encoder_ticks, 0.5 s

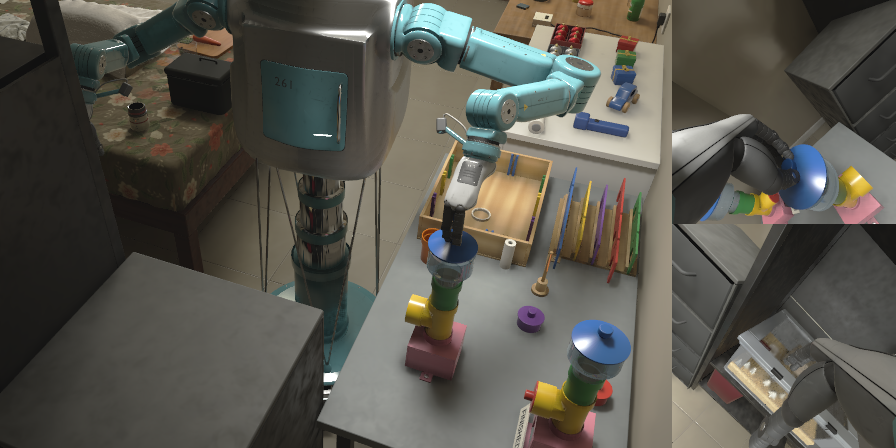R joints -21 53 31 130 54 -75 16, 360 -424 272, 0 0 -100, 100 0 0, 96, tips 15 -12 123, 21 106 124, 4 106 125. L joints -13 79 23 128 66 -69 31, 405 389 347, 1 1 -100, -100 8 -1, 14, tips 15 -32 124, 21 -61 125, 3 -61 126. Torso joints 393. Base. Camera 1320 453 1112, -73 -23 -64, -31 95 2
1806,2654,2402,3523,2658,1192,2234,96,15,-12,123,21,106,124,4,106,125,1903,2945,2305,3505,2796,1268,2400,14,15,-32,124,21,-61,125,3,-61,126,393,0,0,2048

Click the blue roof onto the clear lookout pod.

1809,2657,2399,3523,2656,1191,2237,96,15,-12,123,21,106,124,4,106,125,1860,2942,2298,3502,2761,1311,2407,0,16,-49,119,20,-52,122,4,-54,123,393,0,0,2048
